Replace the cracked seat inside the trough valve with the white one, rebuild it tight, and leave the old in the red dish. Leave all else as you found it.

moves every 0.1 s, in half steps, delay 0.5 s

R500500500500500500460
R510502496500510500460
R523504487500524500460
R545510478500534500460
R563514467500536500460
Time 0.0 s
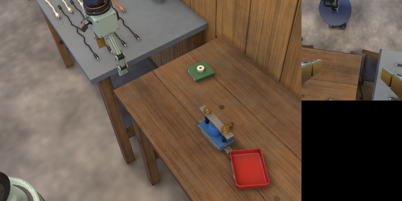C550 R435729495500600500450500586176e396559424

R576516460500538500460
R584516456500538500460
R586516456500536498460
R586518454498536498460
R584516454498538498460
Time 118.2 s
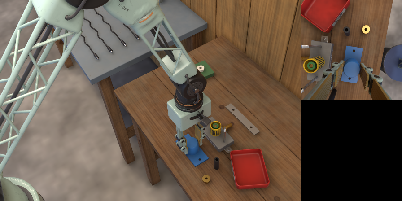C550 R504773424500600500414500448050e458582401

hold
R500486500
R500466500
R502440502
R506422504
R525422515
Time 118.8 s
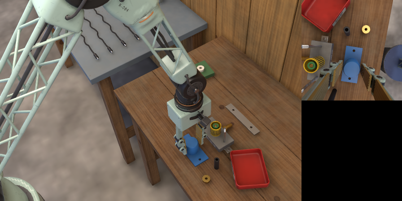C550 R504773424500600500414500448061e458582401

R547436528
R572462543
R586482550
R582512548
R566538541
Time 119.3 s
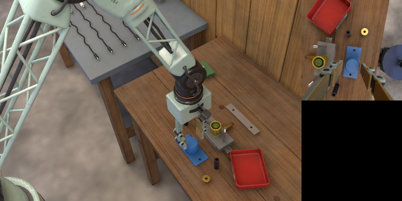C550 R506758425501600500414501448061e448574397

R541558526
R521568513
R506562504
R500544502
R498524500
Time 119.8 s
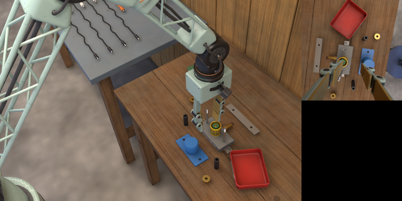C550 R525755436498600499414498448061e456582402

hold
hold
hold
R500500500500500500470
hold
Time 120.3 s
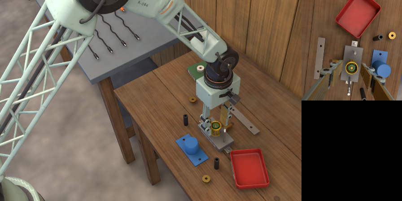C550 R527768438499600500414499448061e463590406

hold
hold
hold
hold
hold
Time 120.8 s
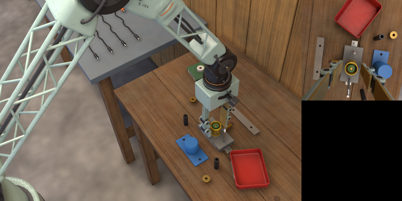C550 R527768438500600500414500448061e463590406

R502488500
R502468500
R500440500
R498418500
R498408506
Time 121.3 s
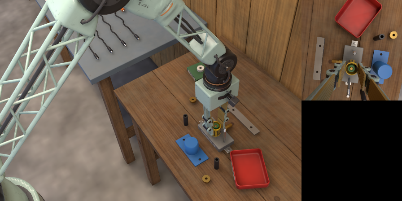C550 R527768438500600500414500448038e463590406

R499414514
R498442540
R497470570
R494500594
R493518604
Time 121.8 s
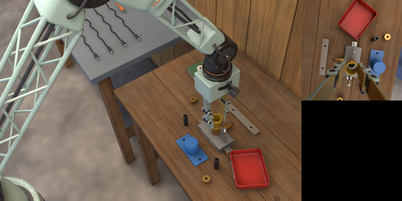C550 R527752438501600500414501448038e455581402

R495536602
R494554592
R497576568
R498594540
R499596516
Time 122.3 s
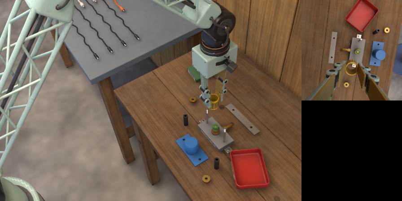C550 R526746459499600498414498449038e451582411

R500586504
R500564498
R500546498
R498522498
hold
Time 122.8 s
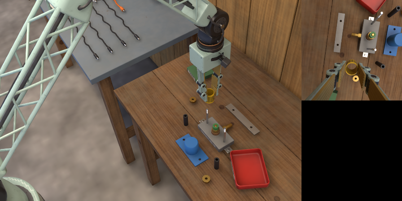C550 R525766472499600499414499448038e458595425

hold
hold
R500502500500500500510
hold
hold
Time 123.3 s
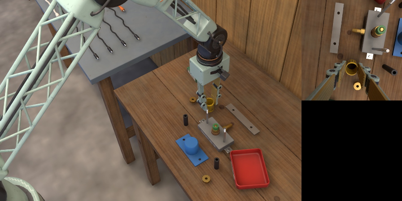C550 R525774471500600500414500448038e462600427

hold
R500494500
R500476500
R500452500
R500424500
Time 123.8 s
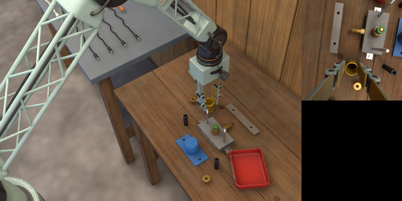C550 R525774471500600500414500448049e462601427

R502410496
R501414478
R504432454
R506456424
R507474402
